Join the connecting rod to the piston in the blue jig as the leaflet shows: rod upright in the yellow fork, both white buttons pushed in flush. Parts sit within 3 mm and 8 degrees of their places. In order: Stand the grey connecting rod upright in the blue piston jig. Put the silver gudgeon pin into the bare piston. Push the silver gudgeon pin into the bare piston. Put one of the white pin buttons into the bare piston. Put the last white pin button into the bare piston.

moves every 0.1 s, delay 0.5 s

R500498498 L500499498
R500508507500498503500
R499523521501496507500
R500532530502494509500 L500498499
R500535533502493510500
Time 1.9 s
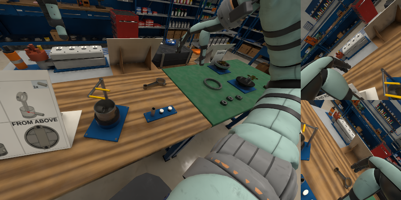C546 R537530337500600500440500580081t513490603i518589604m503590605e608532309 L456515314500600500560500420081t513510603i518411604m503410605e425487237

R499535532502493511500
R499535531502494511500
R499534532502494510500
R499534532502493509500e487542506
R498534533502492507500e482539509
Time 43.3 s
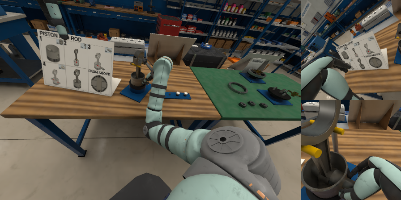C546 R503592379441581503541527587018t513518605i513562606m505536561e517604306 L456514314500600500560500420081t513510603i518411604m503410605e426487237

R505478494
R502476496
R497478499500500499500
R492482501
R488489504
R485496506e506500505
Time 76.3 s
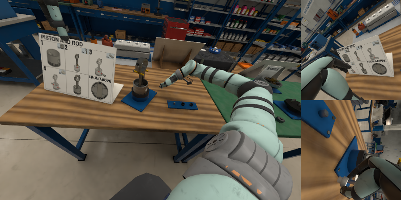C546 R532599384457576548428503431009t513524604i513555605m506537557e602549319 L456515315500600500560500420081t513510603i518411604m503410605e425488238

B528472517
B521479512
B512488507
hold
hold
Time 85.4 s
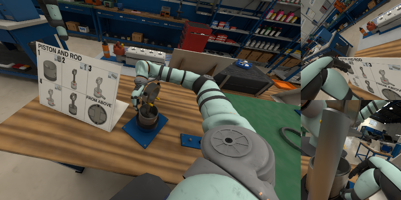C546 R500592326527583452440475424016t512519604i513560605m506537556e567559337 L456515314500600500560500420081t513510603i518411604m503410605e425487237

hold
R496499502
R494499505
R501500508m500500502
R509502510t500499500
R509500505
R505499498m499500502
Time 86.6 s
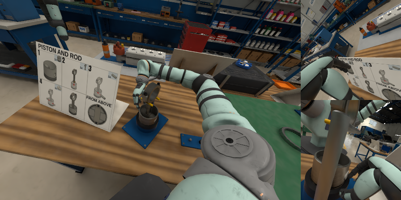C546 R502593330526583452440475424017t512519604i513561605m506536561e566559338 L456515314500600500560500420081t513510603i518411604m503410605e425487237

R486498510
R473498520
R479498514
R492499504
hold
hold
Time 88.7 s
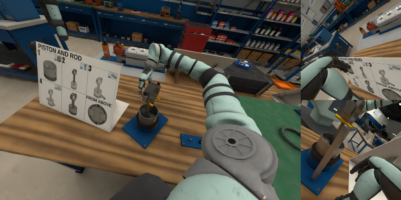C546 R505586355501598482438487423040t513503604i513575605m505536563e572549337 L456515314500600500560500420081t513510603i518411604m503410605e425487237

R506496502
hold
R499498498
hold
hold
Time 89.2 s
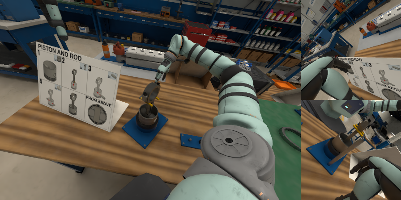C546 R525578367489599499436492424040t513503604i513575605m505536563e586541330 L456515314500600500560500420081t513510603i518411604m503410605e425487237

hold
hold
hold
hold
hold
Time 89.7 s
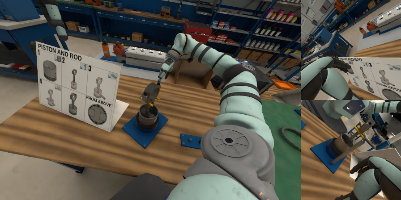C546 R527577368489599500436493424040t513503604i513575605m505536563e587540329 L456515314500600500560500420081t513510603i518411604m503410605e425487237

hold
hold
hold
hold
hold
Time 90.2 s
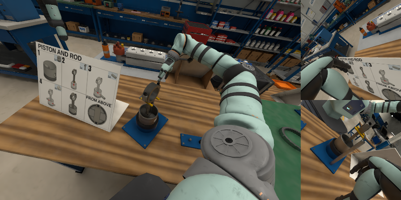C546 R527577368489599500436493424040t513503604i513575605m505536563e587540330 L456515314500600500560500420081t513510603i518411604m503410605e425487237

hold
hold
hold
hold
hold
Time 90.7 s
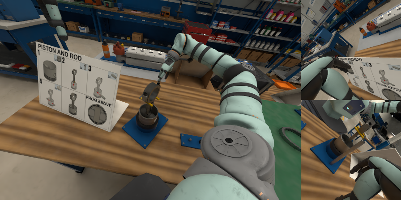C546 R527577368489599500436493424040t513503604i513575605m505536563e587540330 L456515314500600500560500420081t513510603i518411604m503410605e425487237

done
